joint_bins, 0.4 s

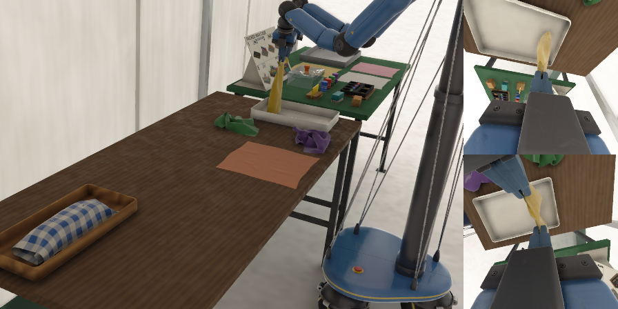R joints -1 26 89 15 -108 -78, 598 -147 1080, 9 25 -96, 99 -9 7, 3. L joints -24 32 78 12 -100 119, 589 -59 1080, 8 -26 -96, 100 5 7, 2. Torso joints 843. Base. Camera -88 2235 1632, 33 -86 -40, -92 -39 7

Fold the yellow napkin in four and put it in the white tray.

128 88 200 128 130 128 13 113 91 199 111 125 136 0 128 128 128 128
